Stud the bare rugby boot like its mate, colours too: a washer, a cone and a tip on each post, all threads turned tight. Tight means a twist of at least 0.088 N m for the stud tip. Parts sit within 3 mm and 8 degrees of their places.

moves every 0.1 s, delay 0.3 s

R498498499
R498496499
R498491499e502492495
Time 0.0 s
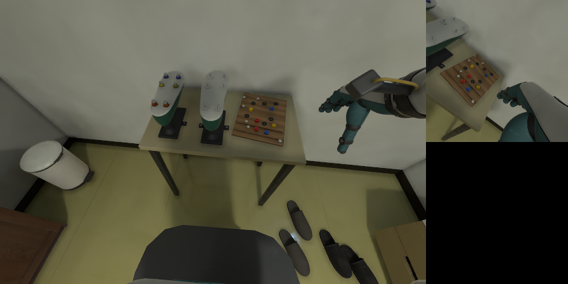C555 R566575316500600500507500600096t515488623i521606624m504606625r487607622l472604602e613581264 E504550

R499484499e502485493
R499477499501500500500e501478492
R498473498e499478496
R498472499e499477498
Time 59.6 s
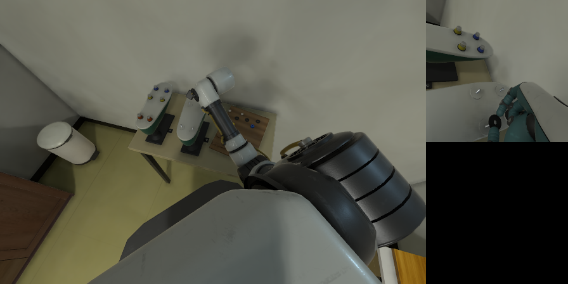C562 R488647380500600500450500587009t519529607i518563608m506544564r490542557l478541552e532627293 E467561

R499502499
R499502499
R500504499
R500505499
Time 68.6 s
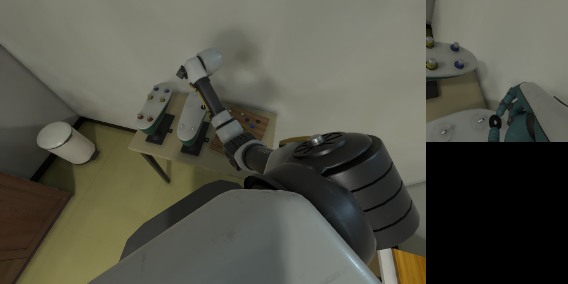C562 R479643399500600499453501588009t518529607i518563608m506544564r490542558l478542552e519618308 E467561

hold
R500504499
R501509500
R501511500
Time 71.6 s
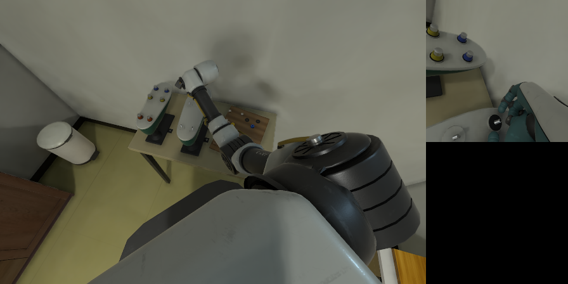C562 R478652400500600500453500588018t517524607i517570608m506543573r490542562l479539556e518619306 E467561

R551492494500490500500r500499501l500500501
R556501494500489500500r500499501l500500501
R555511493500489500500
R551519494500489500500r500499501l501501501
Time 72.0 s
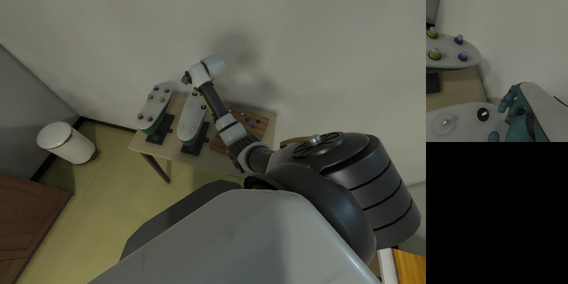C562 R491646399500600500445500584018t516524607i517570608m506544574r490542564l478538558e533619308 E467561

R547528494500489500500
R544534495500489500500
R542538495500489500500
R540539495500489500500
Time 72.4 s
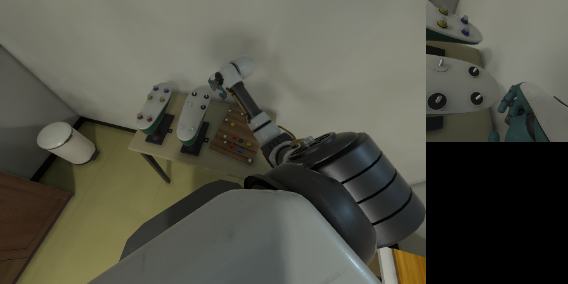C562 R508652397500600500434500575018t516524607i517570608m506544574r490540565l479539559e557616306 E467561

R539540495500490500500
R539540496500490500500
R539540496500489500500
R537539496500489500500
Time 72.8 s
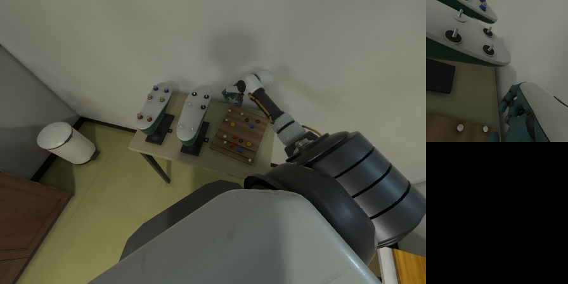C562 R527669395500600500423500563018t516524607i517570608m506544574r490540566l479539559e569612305 E467561

R530535497500490500500
R521530497500492500500
R510520498501494500500
R503509498
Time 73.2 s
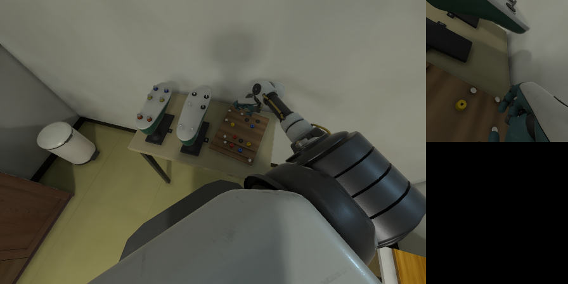C562 R542685394500600500414500552018t516524607i517570608m506544574r490540566l479539559e568609309 E467561

R500501498
R500498498500500499500
hold
hold
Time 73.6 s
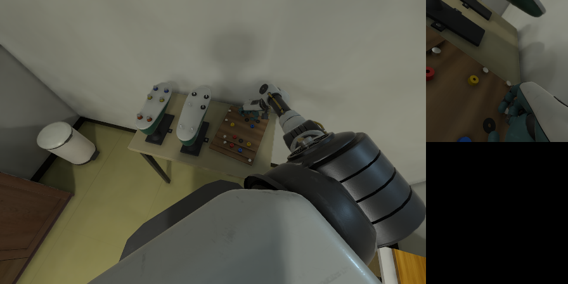C562 R545691394499600501412499547018t516524607i517570608m506544574r490540566l479539559e564609312 E467561

R499502499
R498506499
R498508498
R499506499
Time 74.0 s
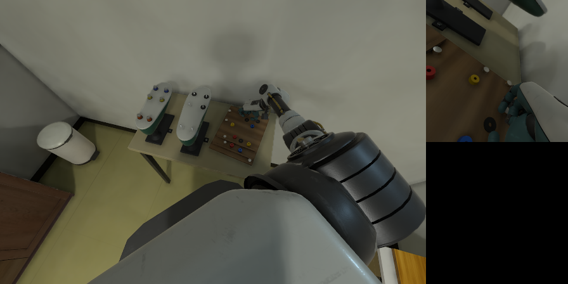C562 R545691394500600500412500547018t516524607i517570608m506544574r490540566l479539559e564609312 E467561

R499504498
R499502498
hold
hold
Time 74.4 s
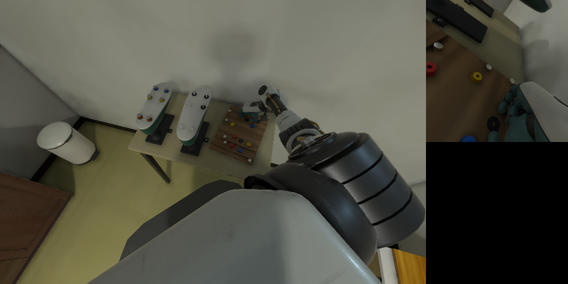C562 R545695394500600500412500547018t516524607i517570608m506544574r490540566l479539559e561609314 E467561

hold
Rt501505499i500495500
hold
Rt501504500i501495500
R500499498i500496500
